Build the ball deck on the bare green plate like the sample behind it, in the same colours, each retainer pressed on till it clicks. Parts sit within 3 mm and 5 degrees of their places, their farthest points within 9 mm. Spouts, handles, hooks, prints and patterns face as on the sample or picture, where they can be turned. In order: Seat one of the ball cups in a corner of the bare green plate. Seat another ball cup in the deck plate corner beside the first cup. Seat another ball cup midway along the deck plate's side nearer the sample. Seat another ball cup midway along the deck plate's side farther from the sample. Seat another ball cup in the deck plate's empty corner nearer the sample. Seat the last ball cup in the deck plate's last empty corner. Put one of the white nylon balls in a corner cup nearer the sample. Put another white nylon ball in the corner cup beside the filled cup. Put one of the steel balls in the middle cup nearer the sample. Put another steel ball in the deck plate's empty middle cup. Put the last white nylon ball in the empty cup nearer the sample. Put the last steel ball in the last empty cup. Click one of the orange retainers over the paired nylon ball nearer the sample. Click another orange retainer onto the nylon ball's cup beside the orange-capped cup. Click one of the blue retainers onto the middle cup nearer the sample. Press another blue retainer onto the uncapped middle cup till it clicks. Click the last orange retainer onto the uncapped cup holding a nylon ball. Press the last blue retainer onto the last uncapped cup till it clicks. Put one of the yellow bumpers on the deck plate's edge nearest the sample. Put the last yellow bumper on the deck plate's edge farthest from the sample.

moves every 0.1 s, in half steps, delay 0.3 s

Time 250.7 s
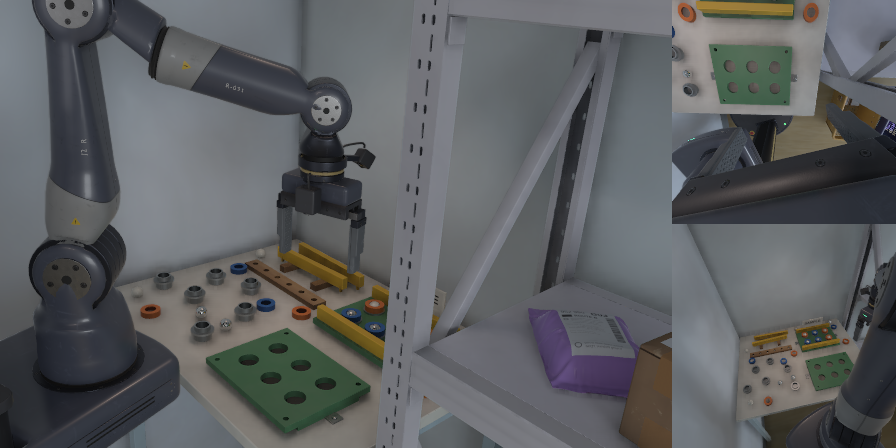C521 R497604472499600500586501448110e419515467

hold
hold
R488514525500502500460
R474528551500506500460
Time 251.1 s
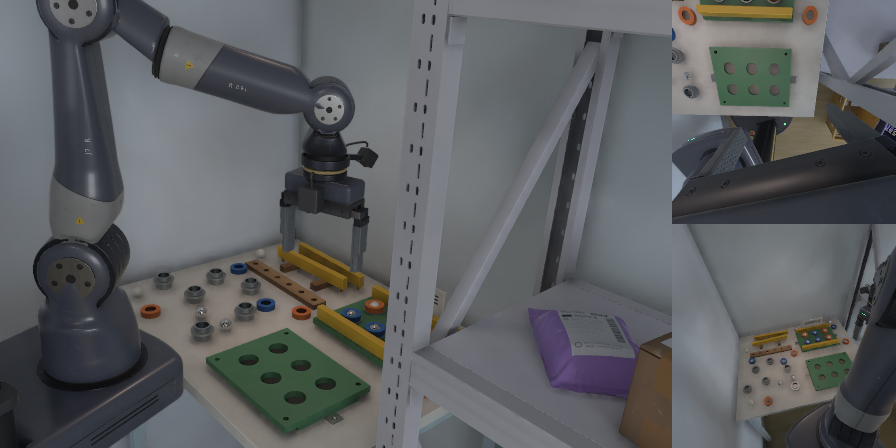C521 R498604472500600500585500448110e420515468

R462538573500508500460
R457546584500508500460
R455550588500508500460
R455550588502508499465
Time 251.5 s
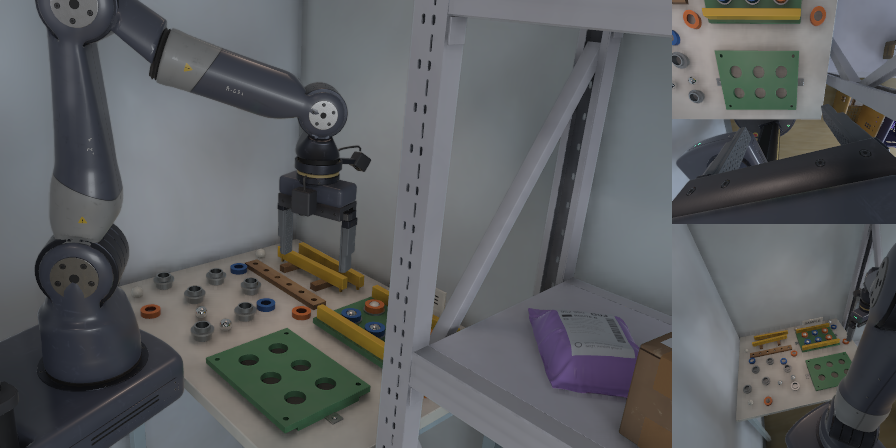C521 R495608480500600500584500446094e419515468

R455550591503510501500
R454548589503510501500
R455550591502508499500
R455550591500508500500
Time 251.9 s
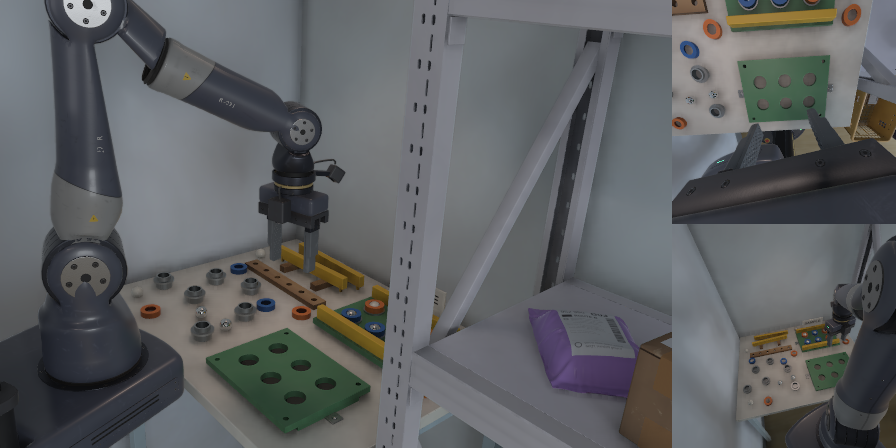C521 R485619499500600499580500440058e419515470

R455550591501510502500
R455550591503510501500
R455550591503510501500
R455552588503508501500
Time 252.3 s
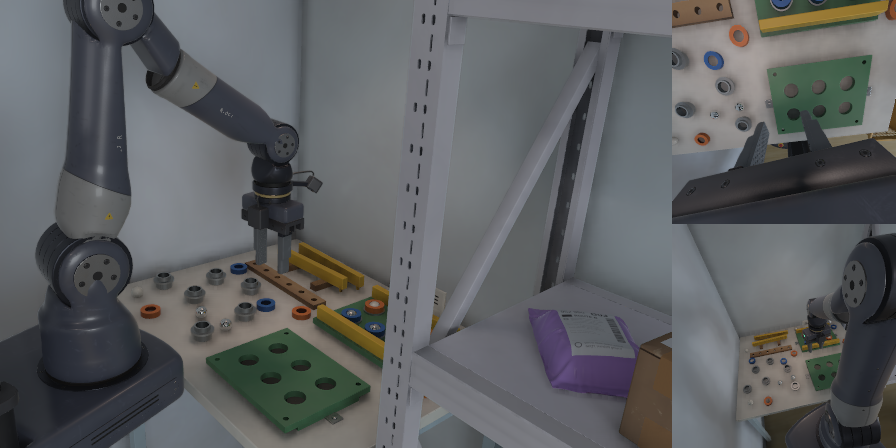C521 R475630519500600499576499435045e424516477

R457558584503508501500
R462566576501510502500
R471578561500510500500
R482580538502508499500
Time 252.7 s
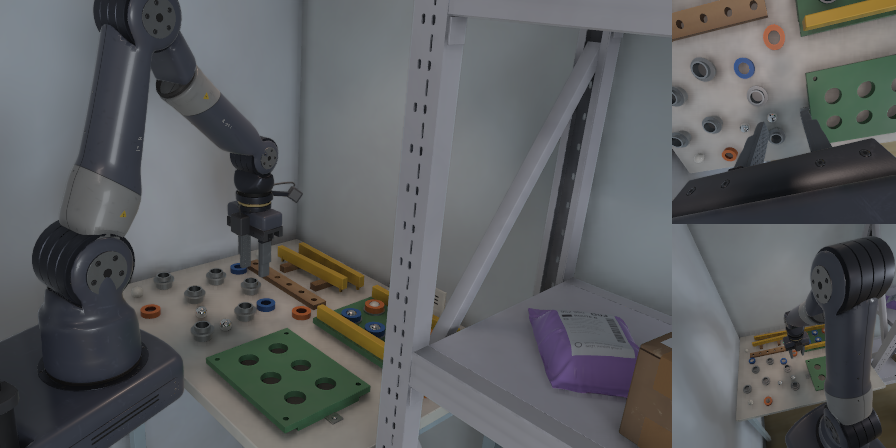C521 R466640535500600500572500430045e430520490

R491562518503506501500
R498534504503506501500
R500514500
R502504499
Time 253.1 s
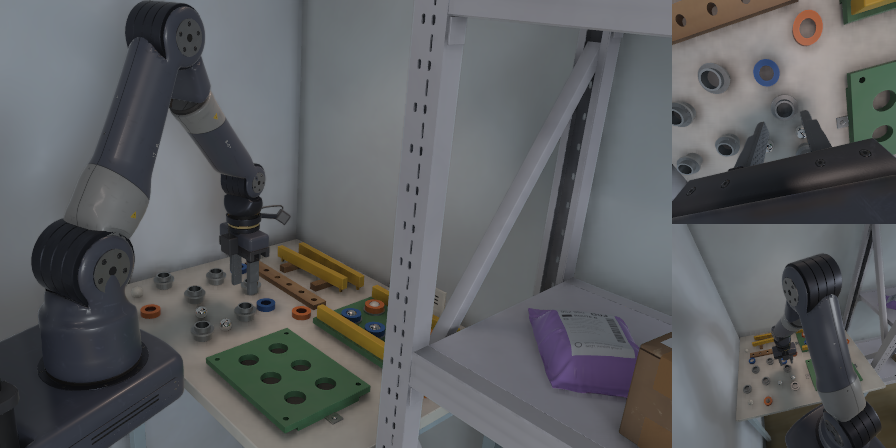C521 R459658549500600499566499425045e435528508

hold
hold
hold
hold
